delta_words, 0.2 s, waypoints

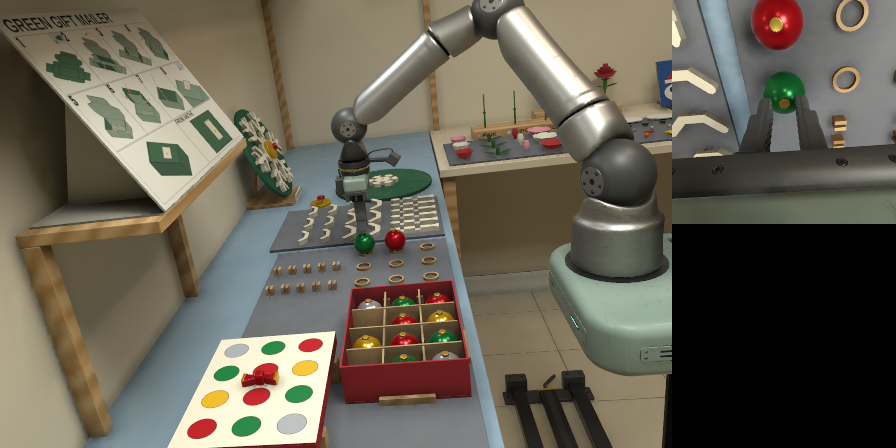R -8 467 1227, 0 100 0, -10 0 -100, 21. Base. Camera 551, -5 35 94, 99 14 0

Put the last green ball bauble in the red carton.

R left 1 down 10 near 1 tipaway 0
